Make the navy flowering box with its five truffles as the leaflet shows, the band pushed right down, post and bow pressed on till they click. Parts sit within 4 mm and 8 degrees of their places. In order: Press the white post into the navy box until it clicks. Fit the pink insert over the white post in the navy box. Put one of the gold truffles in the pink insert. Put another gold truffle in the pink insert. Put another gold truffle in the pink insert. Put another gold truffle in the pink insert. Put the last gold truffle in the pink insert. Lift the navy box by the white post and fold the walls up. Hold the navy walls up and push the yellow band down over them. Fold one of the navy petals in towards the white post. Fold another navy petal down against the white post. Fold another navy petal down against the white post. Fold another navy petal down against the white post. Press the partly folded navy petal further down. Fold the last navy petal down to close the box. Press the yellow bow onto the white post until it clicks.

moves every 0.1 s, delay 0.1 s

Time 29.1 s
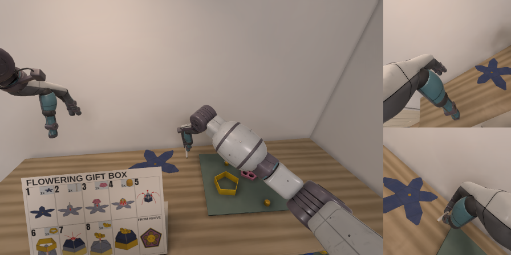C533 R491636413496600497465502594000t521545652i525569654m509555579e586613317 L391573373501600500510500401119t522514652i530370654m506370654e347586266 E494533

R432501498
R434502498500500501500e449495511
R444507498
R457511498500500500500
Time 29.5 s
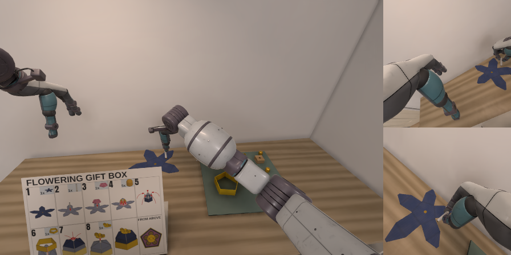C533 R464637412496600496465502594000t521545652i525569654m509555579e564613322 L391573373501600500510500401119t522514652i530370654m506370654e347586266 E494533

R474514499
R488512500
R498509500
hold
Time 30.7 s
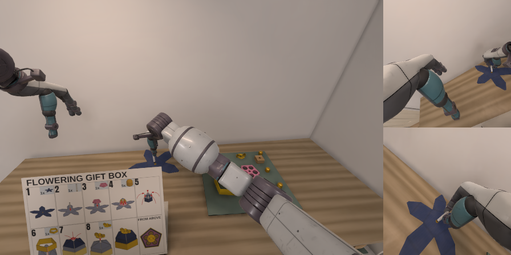C533 R451644412495600498465500594000t521545652i525569654m509555579e554615322 L391573373501600500510500401119t522514652i530370654m506370654e347586266 E494533

R501511501
R500508501501500500500
R500508500
R500510500
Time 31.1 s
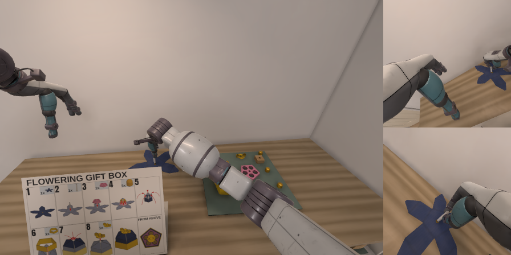C533 R451648413495600502465496593000t521546652i524569654m509556579e555617320 L391573373501600500510500401119t522514652i530370654m506370654e347586266 E494533

R501509500
R501509500
hold
R501509501
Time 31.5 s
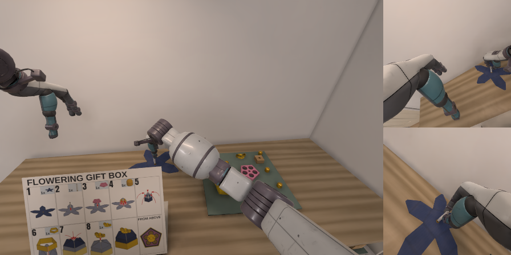C533 R450648413494600503465496593000t521545652i525569654m509556579e555617321 L391573373501600500510500401119t522514652i530370654m506370654e347586266 E494533

hold
hold
hold
R500510501
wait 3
R501505501
R501500501
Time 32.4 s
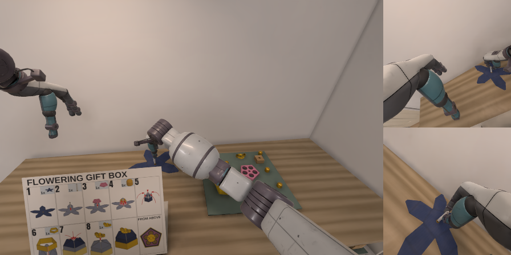C533 R450648413494600503465496593000t521545652i525569654m509556579e554617321 L391573373501600500510500401119t522514652i530370654m506370654e347586266 E494533

R501490501
R501479500
R504468499
R509467496
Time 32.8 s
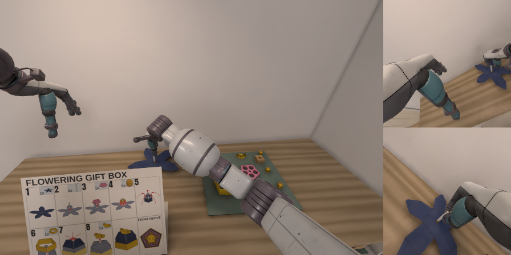C534 R451643412495600502465496593000t521545652i524569654m509556579e555616321 L391573373501600500510500401119t522514652i530370654m506370654e347586266 E494533

R520472492
R532479488e531499499
R544486484e543503494
R552491481e549506489
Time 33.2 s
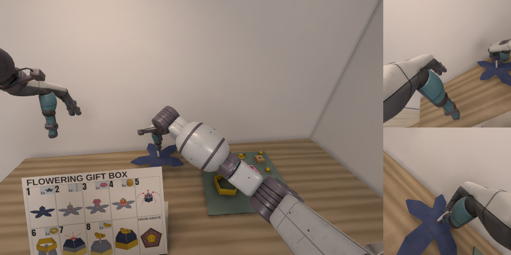C533 R460632409495600503465495593000t521545652i524569654m509556579e562614322 L391573373501600500510500401119t522514652i530370654m506370654e347586266 E494533

R556494479e552507484
R557493479e552505483
R557494479499500500500e552503481
R557494479e552501479
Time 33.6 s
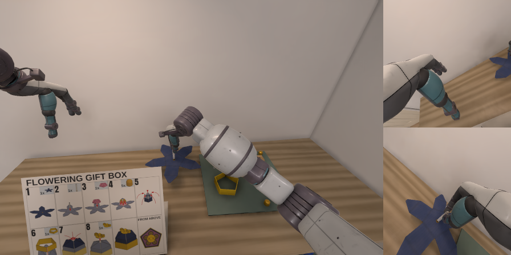C533 R482628401494600503465495593000t521545652i524569654m509556579e582616316 L391573373501600500510500401119t522514652i530370654m506370654e347586266 E494533

R557495480e551498478
R557494480
R557495480
R557495480
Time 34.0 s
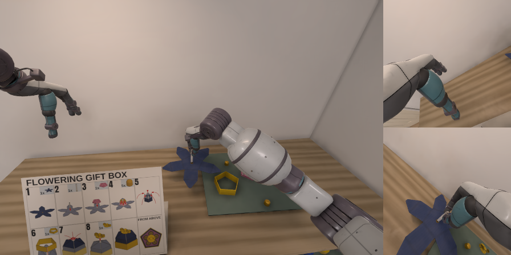C533 R504626392494600503465495593000t521545652i524569654m509556579e603617307 L391573373501600500510500401119t522514652i530370654m506370654e347586266 E494533

R558496481t502514496
R558496482
R558496482e550482466
R558496482e550479464
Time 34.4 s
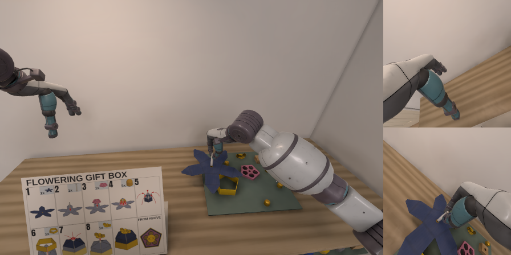C533 R527624384494600503465495593000t521545653i524569654m509556579e622613294 L391573373501600500510500401119t522514652i530370654m506370654e347586266 E494533

R558497483e548476462
R558498484
R558497484
R558498484
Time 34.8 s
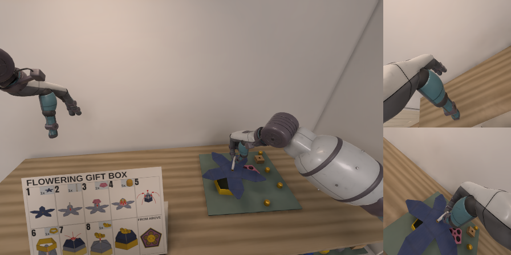C533 R550623377494600503465495593000t521545653i524569654m509556579e642605279 L391573373501600500510500401119t522514652i530370654m506370654e347586266 E494533

R559498485
R559498486
R559499486
R558500487
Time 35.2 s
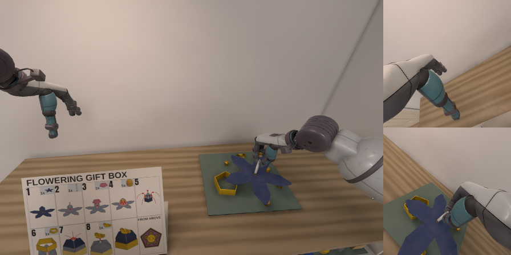C533 R574622371494600503465495593000t521545653i524569654m509556579e658589261 L391573373501600500510500401119t522514652i530370654m506370654e347586266 E494533

R554500488
R549500490500500501500
R545500490
R545500491e506412484 Le500500501
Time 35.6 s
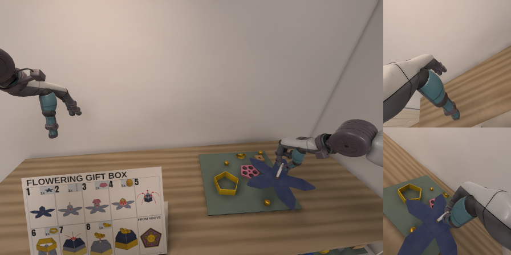C533 R592622367494600503464495593000t521545653i524569654m509556579e669563246 L391573373501600500510500401119t522514652i530370654m506370654e347586266 E494533

R547500491
R553501490
R558501489
R560501489
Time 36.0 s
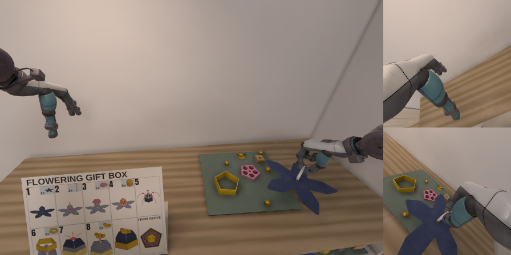C533 R614622362494600503464495593000t521545653i524569654m509556579e670530240 L391573373501600500510500401119t522514652i530370654m506370654e347586266 E494533

R560501489
R560502490
R559503490
R554506491
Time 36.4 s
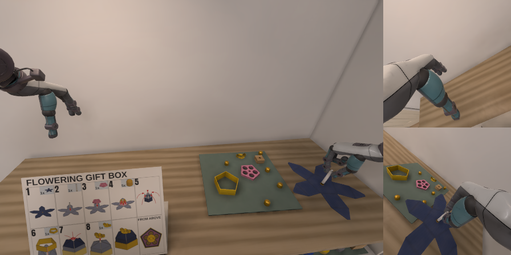C533 R638623357493600503465495593000t521545653i524569654m509556579e669521232 L391573373501600500510500401119t522514652i530370654m506370654e347586266 E494533

R546510492
R532518494
R520524496
R509530498
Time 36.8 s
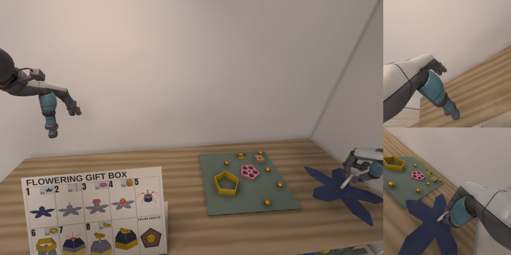C533 R655628354493600503464495593000t521545653i524569654m509556579e670525228 L391573373501600500510500401119t522514652i530370654m506370654e347586266 E494533

R503533500
R501534500
R500532499
R500526499
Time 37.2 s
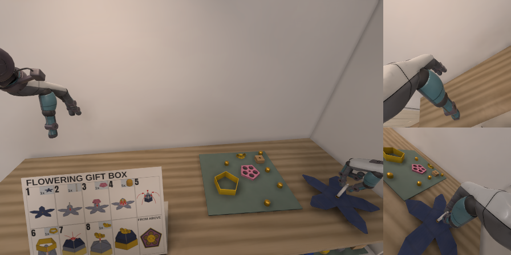C533 R656641354493600502464495593000t521545653i524569654m509556579e671531231 L391573373501600500510500401119t522514652i530370654m506370654e347586266 E494533

R500520500
R500513500
R499506500
R499503500
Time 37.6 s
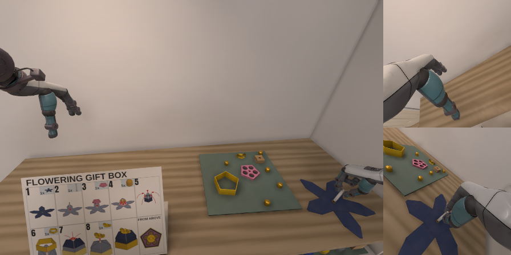C533 R657648354494600503464495593000t521546653i524569654m509556579e671536233 L391573373501600500510500401119t522514652i530370654m506370654e347586266 E494533

hold
R500502500
hold
hold
R500500500
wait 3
R500500500
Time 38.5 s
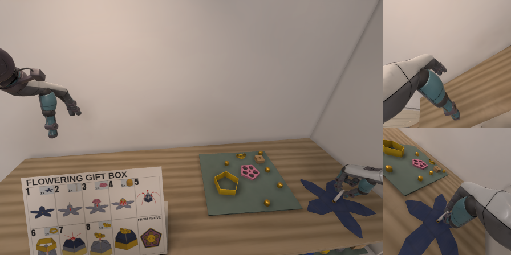C533 R657648354494600503464495593000t521546653i524569654m509556579e671536233 L391573373501600500510500401119t522514652i530370654m506370654e347586266 E494533

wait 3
Rt502511496i502489496
Rt501504499i501496499
Rt500499500i500501500
hold
Rt500499500i500501500
Rt500499500
Rt500497500i499503500
Rt501493500i499508500m500499503
Rt501493500i499509500m500499504
Ri499506500m500499509
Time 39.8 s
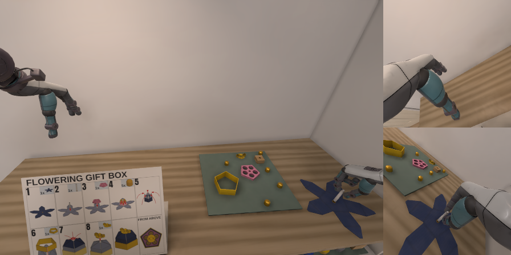C533 R657648354494600503464495593002t520542653i524573655m509556579e671536233 L391573373501600500510500401119t522514652i530370654m506370654e347586266 E494533

Rm500500505
Rm500500503
Rm500500503
R500497500
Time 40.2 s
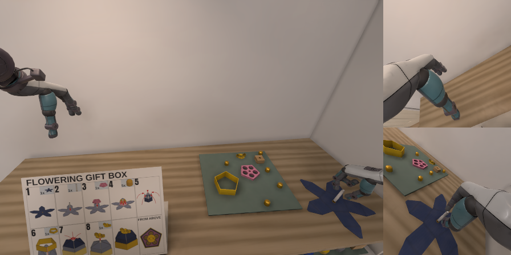C533 R657648354494600503464495593011t521536653i523580655m509555586e671536233 L391573373501600500510500401119t522514652i530370654m506370654e347586266 E494533

R499493500500500499500
R499485500499500498500m500500503
R499478500498500497500
R500473500498500496500m500500503
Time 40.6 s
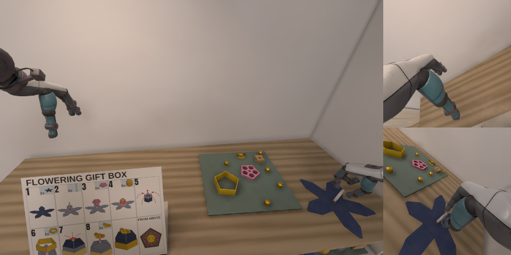C533 R656644354495600502464497593011t521536653i523580655m509554590e671534233 L391573373501600500510500401119t522514652i530370654m506370654e347586266 E494533

R500473500499500496500
R499479501499500497500
R500487501
R499495500
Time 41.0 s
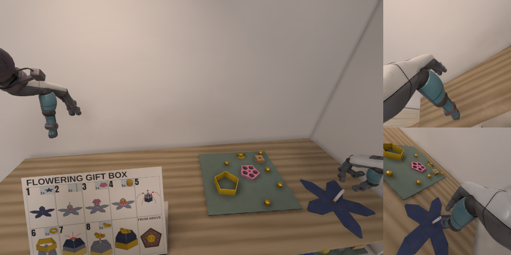C533 R657634354500600500465500593011t521536653i523580655m509554592e670528231 L391573373501600500510500401119t522514652i530370654m506370654e347586266 E494533

hold
hold
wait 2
Rt500495502i500508502m499500506
Rt500480503i499523503m499503524
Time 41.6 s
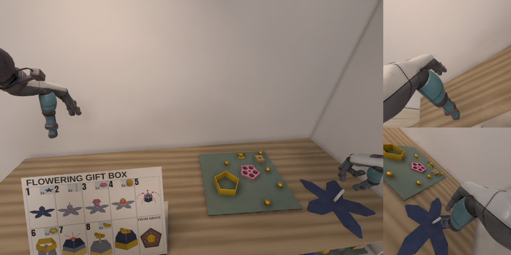C533 R656634354500600500464500593011t521536653i523580655m509554592e670527231 L391573373501600500510500401119t522514652i530370654m506370654e347586266 E494533

Rt500467502i506537501m498529550
Rt500458498i510537498m500567554
Rt500468496i509526496m501564535
Ri506514497m503546512
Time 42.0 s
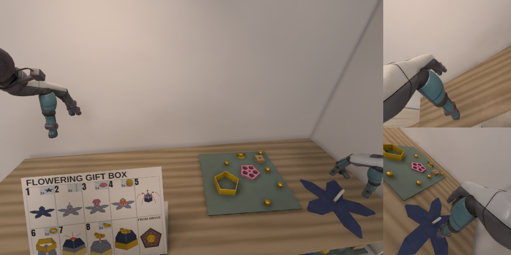C533 R656634354500600500464500593092t521497655i530621656m507597651e670527231 L391573373501600500510500401119t522514652i530370654m506370654e347586266 E494533

Rm502521500
hold
R499500501t500502500i501499500m500498499
R494501503t500506501i500495500m500491500
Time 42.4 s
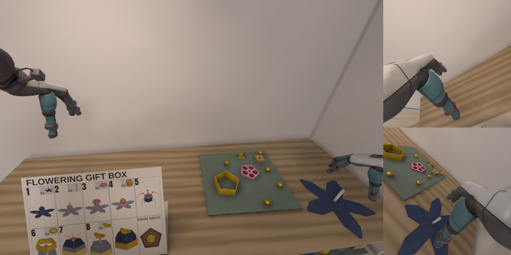C533 R656634354500600500464500593119t521486652i533628654m509630654e670527231 L391573373501600500510500401119t522514652i530370654m506370654e347586266 E494533

R486502507500499500500t500508501i500492500m500488500
R472503513500497500500t500508501i500494499m500495500
R458505520500495500500t500507500m500496500
R446507525500493500500i500502499
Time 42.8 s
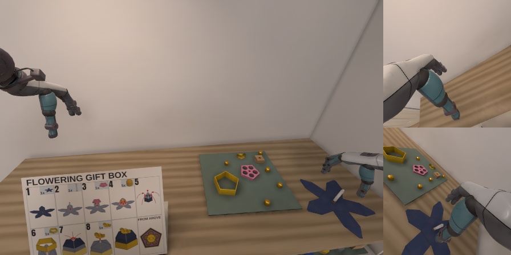C533 R649634358500600500462500593102t521496653i533617655m509619654e670529233 L391573373501600500510500401119t522514652i530370654m506370654e347586266 E494533

R439507529500493500500t500501500i500502499m500499500
R436507531500493500500t500501500i500499500m500499500
R436506531500493500500i500498500
R435507531501492500500
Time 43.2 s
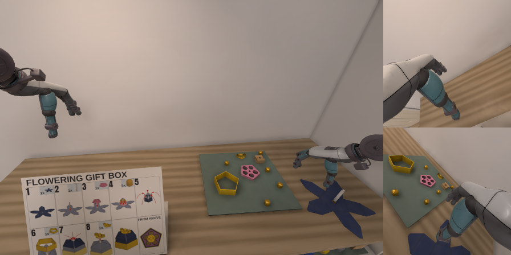C533 R625637369500600499453501588098t521499653i533618655m509617654e671548242 L391573373501600500510500401119t522514652i530370654m506370654e347586266 E494533

R435507531501492500500
R435507531501492500500e476559543
R436507530500493499500
R439509529501493499500
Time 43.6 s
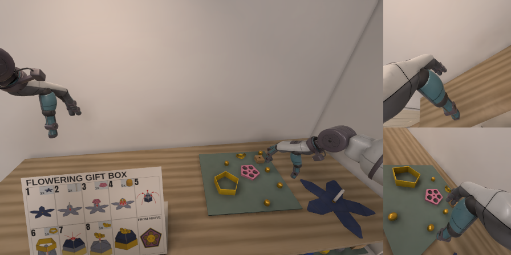C533 R599640382500600500444501583097t521500653i533617655m509617654e664574257 L391573373501600500510500401119t522514652i530370654m506370654e347586266 E494533

R443512527501494500500
R455516521501495500500
R467518515500496500500
R482518508
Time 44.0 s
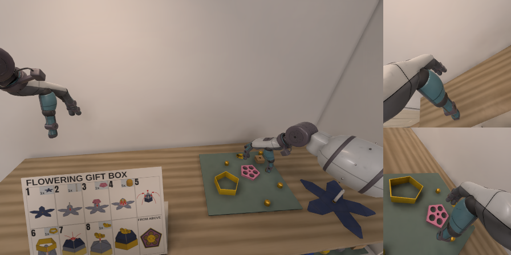C533 R578645392501600500438501578097t521500653i533617655m509617654e652591273 L391573373501600500510500401119t522514652i530370654m506370654e347586266 E494533

R493514503
R499508500
hold
hold
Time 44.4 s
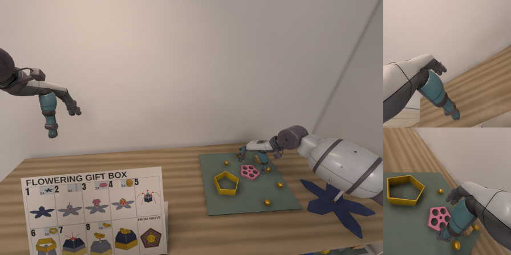C533 R575650394501600500437501577097t521500653i533617655m509617654e648595277 L391573373501600500510500401119t522514652i530370654m506370654e347586266 E494533

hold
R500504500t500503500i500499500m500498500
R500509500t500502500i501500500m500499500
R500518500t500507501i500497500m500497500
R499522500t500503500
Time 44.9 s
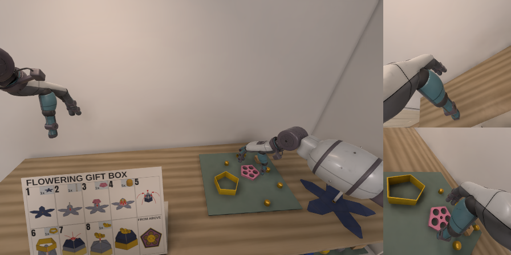C533 R575652394501600500437501577094t521501653i534616655m509616654e648596276 L391573373501600500510500401119t522514652i530370654m506370654e347586266 E494533

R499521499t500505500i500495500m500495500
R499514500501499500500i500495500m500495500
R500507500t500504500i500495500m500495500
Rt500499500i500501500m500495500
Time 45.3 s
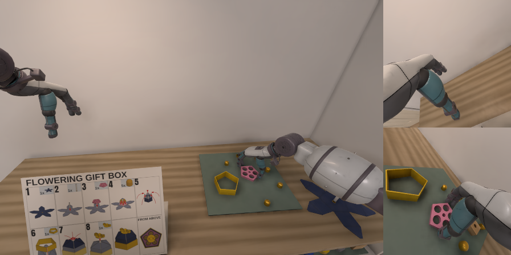C533 R575659394501600500436500577086t521506653i534612655m509611654e647599276 L391573373501600500510500401119t522514652i530370654m506370654e347586266 E494533

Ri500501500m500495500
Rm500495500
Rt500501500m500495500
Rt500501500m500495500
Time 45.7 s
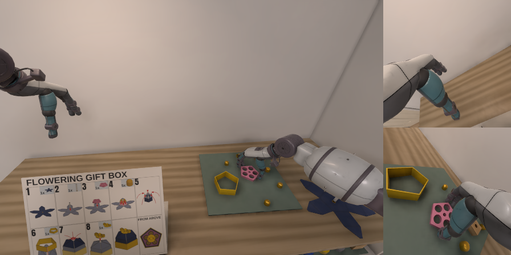C533 R575660394501600500436500577085t521504653i534613655m509606654e646599276 L391573373501600500510500401119t522514652i530370654m506370654e347586266 E494533

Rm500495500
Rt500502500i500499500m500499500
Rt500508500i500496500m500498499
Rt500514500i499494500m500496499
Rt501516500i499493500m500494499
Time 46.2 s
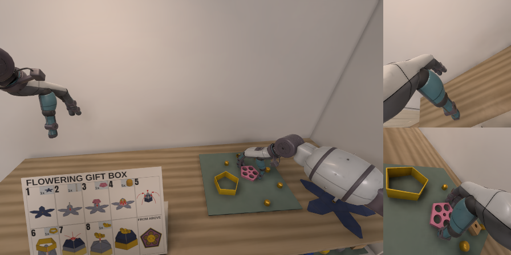C533 R575660394501600500436500577081t521505653i534612654m509602654e646599276 L391573373501600500510500401119t522514652i530370654m506370654e347586266 E494533

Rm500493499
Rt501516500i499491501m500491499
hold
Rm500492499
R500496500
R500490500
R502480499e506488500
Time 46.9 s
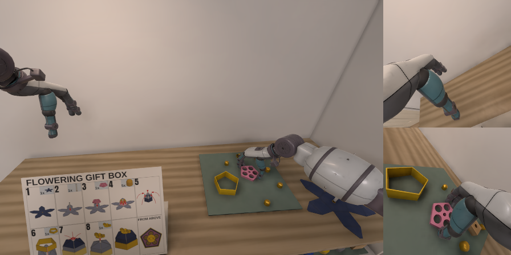C533 R575659394501600500436500577079t521506653i534611655m509601654e647599276 L391573373501600500510500401119t522514652i530370654m506370654e347586266 E494533

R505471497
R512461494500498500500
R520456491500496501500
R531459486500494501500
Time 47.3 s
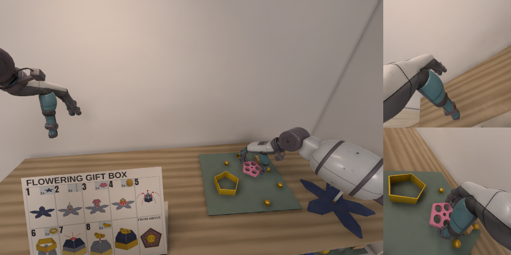C533 R577649393501600501435500576079t521506653i534611655m509601654e650594275 L391573373501600500510500401119t522514652i530370654m506370654e347586266 E494533

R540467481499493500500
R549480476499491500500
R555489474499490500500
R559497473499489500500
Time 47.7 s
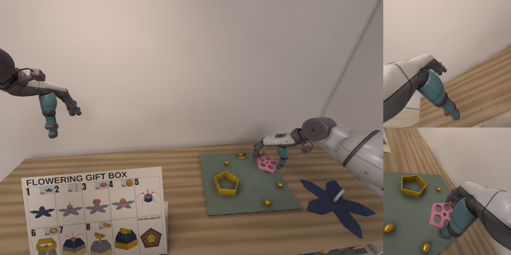C533 R591635385501600501428500570079t521506653i534611655m509601654e658582266 L391573373501600500510500401119t522514652i530370654m506370654e347586266 E494533

R560499472499489500500
R561500472499489500500
R561501471499489500500
R561501471499489500500
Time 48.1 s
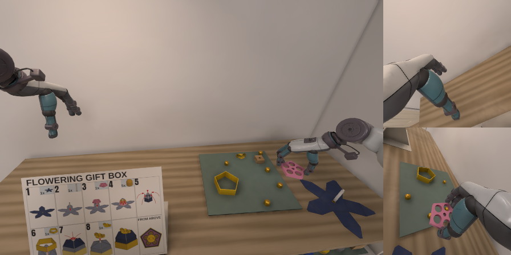C533 R611634376501600501420500560079t521506653i534611655m509601654e666569253 L391573373501600500510500401119t522514652i530370654m506370654e347586266 E494533

R561500471499489500500
R560501472499489500500
R558503473499490500500
R550506477500491500500
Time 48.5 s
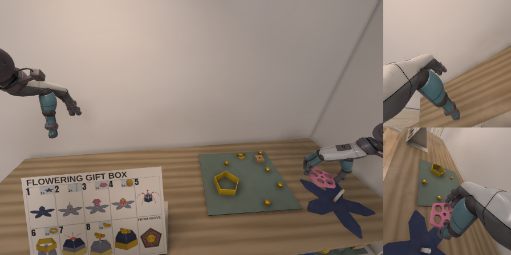C533 R638634362501600501411500545079t521506653i534611655m509601654e670555245 L391573373501600500510500401119t522514652i530370654m506370654e347586266 E494533

R539508481500493499500
R525509488499495499500
R513508493
R505505498
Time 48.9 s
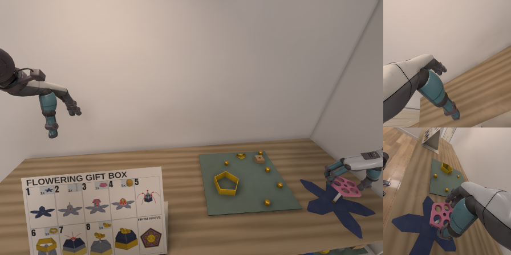C533 R654637355501600502407500536079t521506653i534611655m509601654e670549243 L391573373501600500510500401119t522514652i530370654m506370654e347586266 E494533

hold
hold
hold
hold
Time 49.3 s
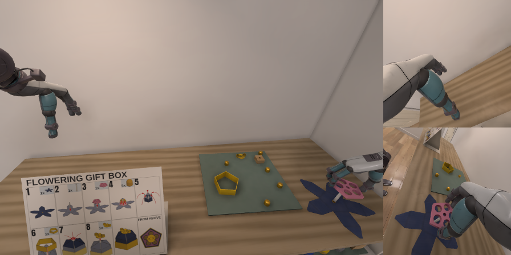C533 R656638354501600501406501535079t521506653i534611655m509601654e670550243 L391573373501600500510500401119t522514652i530370654m506370654e347586266 E494533

R500502502499500500500
R501503503
R501505504498501500500
R501505503
R500507502
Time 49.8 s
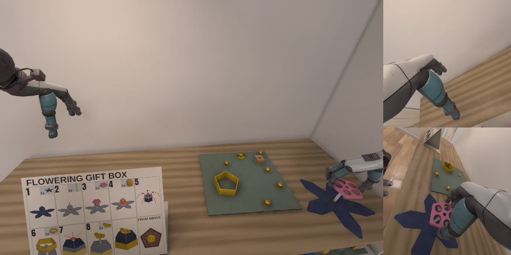C533 R656639355501600500407501536079t521506653i534611655m509601654e670553244 L391573373501600500510500401119t522514652i530370654m506370654e347586266 E494533

R501506501
R500506500t500517500i500492500
R500506500
R500507500
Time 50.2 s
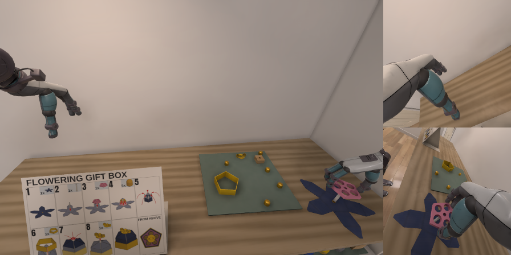C533 R656641355501600499407501536079t521506653i534611655m509601654e670556245 L391573373501600500510500401119t522514652i530370654m506370654e347586266 E494533

R500506500
R500500500
hold
hold
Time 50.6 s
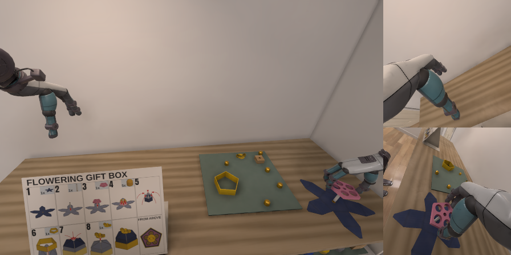C533 R656643356501600499407501536079t521506653i534610655m509601654e670557245 L391573373501600500510500401119t522514652i530370654m506370654e347586266 E494533

hold
hold
hold
R500499500
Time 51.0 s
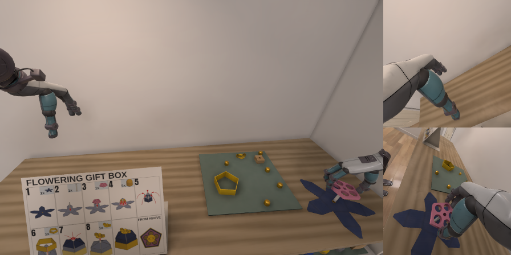C533 R656642356501600499407501536079t521506653i535610655m509601654e670557245 L391573373501600500510500401119t522514652i530370654m506370654e347586266 E494533

R500498500
R500497500
R500497500
hold
